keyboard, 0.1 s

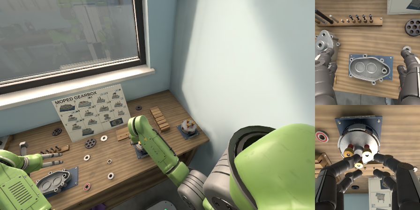R -110 664 361, -13 95 28, -92 0 -40, 25, tips 18 -21 146, 18 20 146, -18 19 146, -18 -20 146. L -554 611 197, -29 91 30, 89 15 43, 126, tips 18 74 147, 18 -74 147, -18 -74 147, -18 74 147. Base. Camera 777, 0 72 70, 100 0 0

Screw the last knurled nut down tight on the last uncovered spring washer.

R> a3 s2 q12
